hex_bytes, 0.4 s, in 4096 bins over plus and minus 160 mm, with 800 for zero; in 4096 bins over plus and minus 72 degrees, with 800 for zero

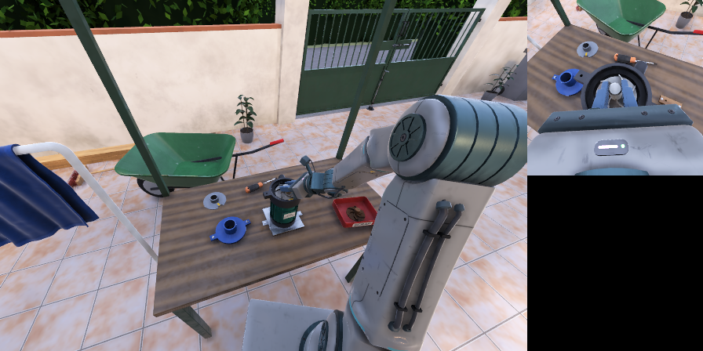R 87 537 527, -58 62 53, 66 -1 75, 22. Base. Head 7 42. Camera 750, 0 67 74, 100 0 0

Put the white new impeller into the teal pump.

77C801867800800800FF8800800800800800
